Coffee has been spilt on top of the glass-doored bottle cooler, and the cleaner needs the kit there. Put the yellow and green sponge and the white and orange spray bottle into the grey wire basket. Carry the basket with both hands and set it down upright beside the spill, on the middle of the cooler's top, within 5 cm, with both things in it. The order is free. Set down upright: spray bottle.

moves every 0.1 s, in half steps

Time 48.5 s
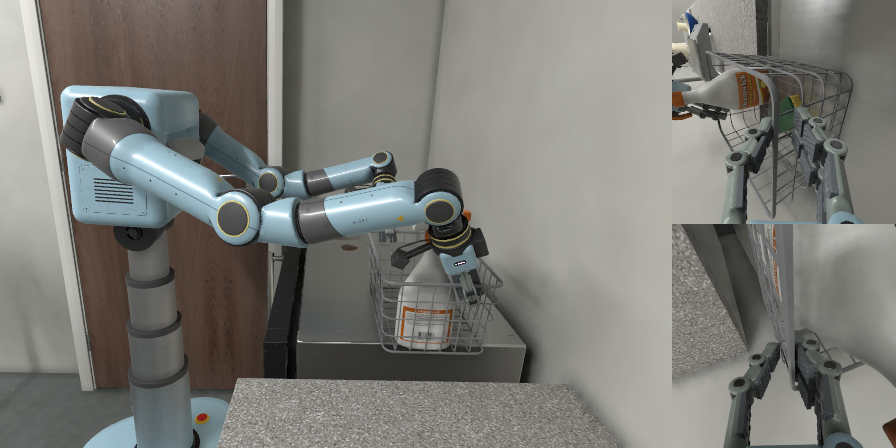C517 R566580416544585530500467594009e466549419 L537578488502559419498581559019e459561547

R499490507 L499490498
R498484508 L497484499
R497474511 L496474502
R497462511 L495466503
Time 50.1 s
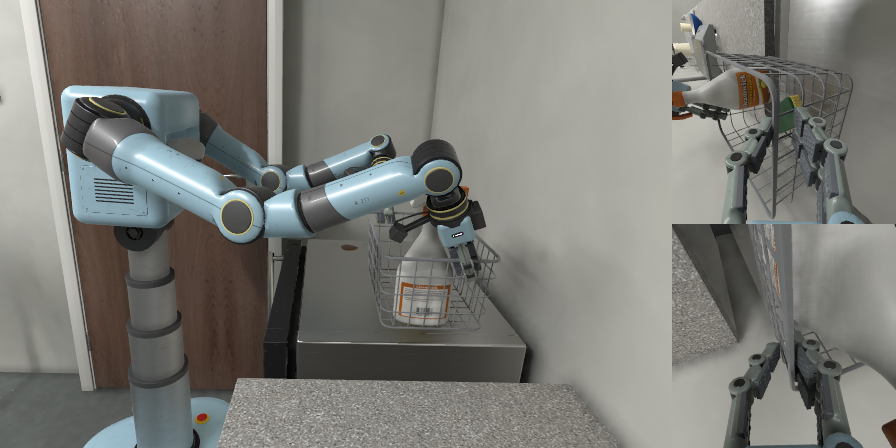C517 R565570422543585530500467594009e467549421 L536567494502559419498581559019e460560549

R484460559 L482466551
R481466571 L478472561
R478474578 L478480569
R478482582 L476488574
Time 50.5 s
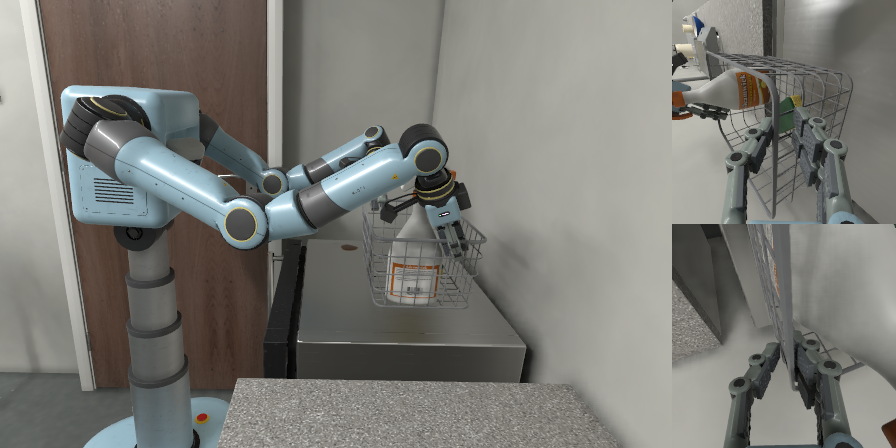C517 R561565434544585529500467594009e467554427 L532563506502559419498581559019e460564557

R477488585 L477494576
R477496585 L475502577
R477500585 L476506574
R477506580 L477512571
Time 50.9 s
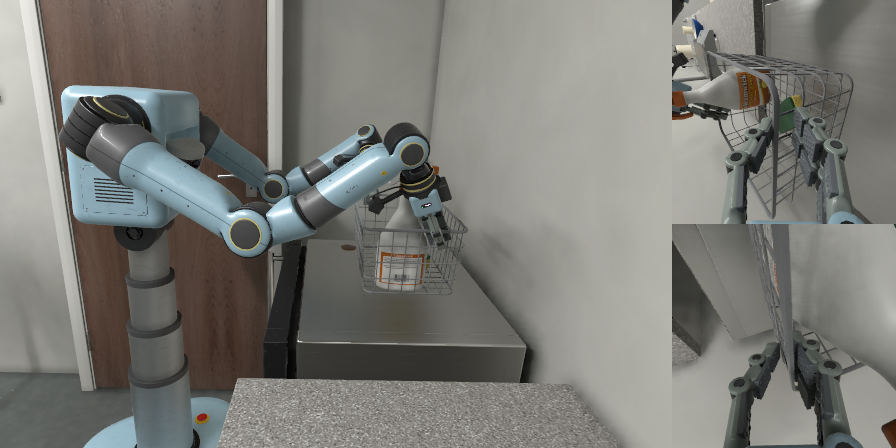C517 R557566450544585530500467594009e465561436 L528564522502559419498581559019e458569568

R479512575 L478516566
R481518562 L481524553
R485526549 L483530541
R488530533 L488536524
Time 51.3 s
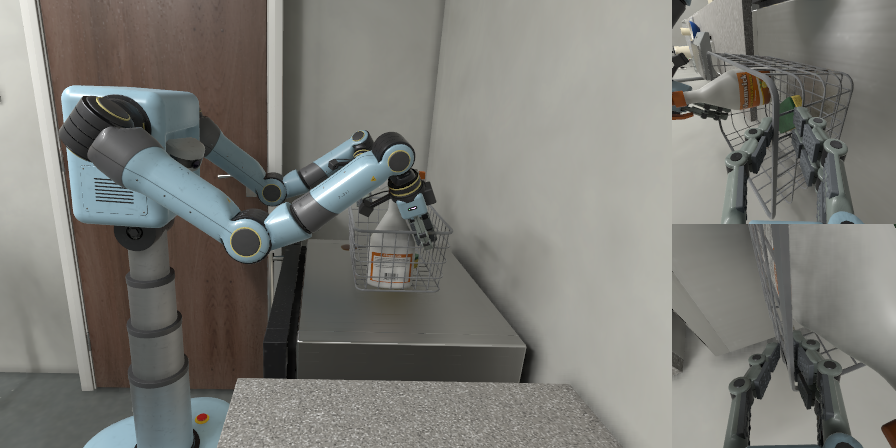C517 R554572462544585530500467594009e462567445 L525570534502559419499581559019e454573577

R492532523 L493538513
R494526514503502501500 L496532505
R496518509 L496524500
R497506506 L496512497
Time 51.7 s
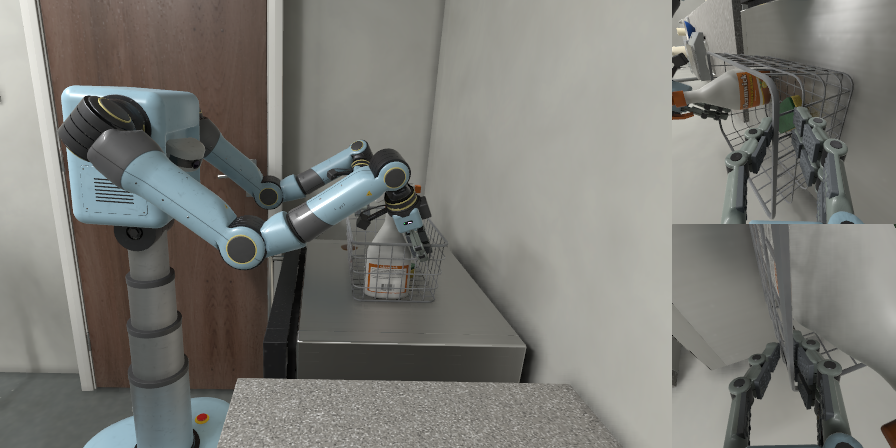C517 R554580465544585530500467594009e459571447 L524578537502559419498581559019e451576579

R496500505 L495506496
R497500504
L499500494
hold
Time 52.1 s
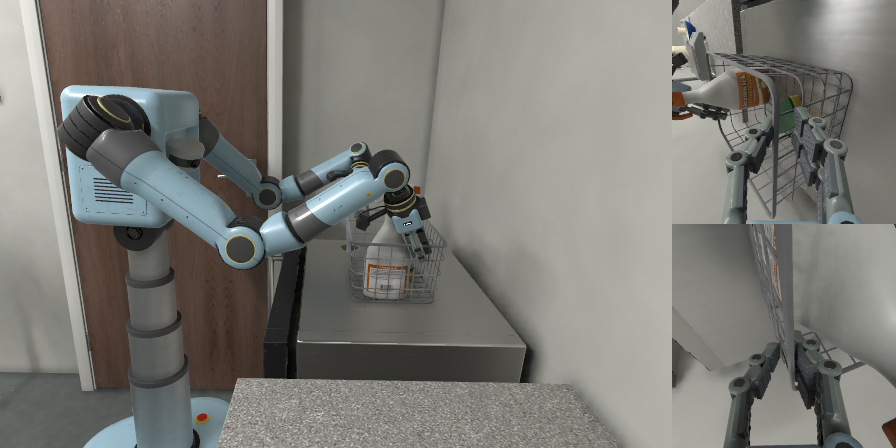C517 R553580465543585530500467594009e459571447 L524578537502558419498581558019e450576579

hold
R498500501 L499500498
R498498496504502498525 L500498500497502499528
hold
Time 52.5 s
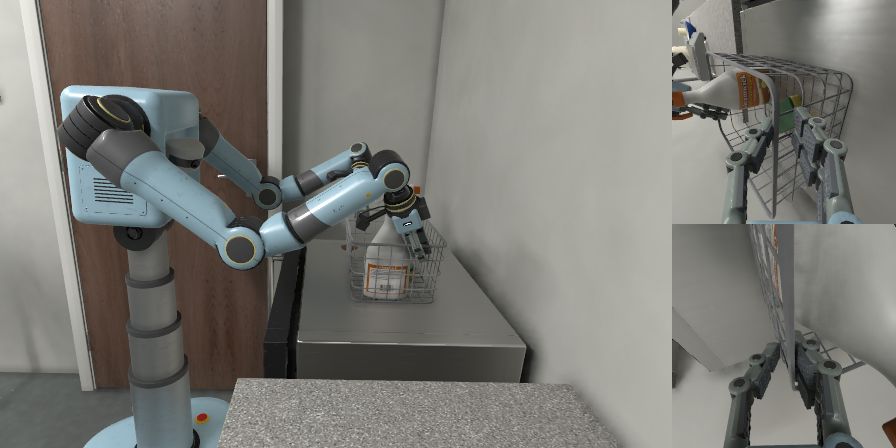C517 R553580465543585530500467594011e459571446 L524578537502558419498581558020e451576579

hold
hold
R499498498 L498498501
hold
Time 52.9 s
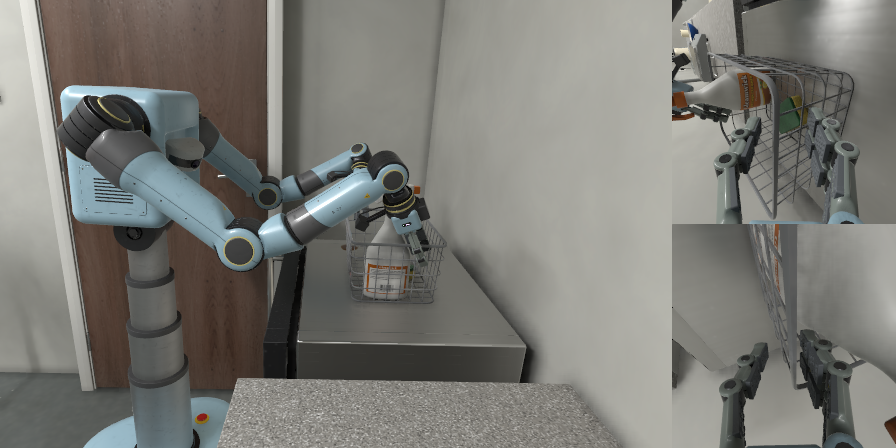C517 R553580465544584531500466594034e459572446 L524578537502558418499582558047e451576579

R499498498 L498498501
R498490496 L498492508
R496478493 L495484521
R493460488 L493474538
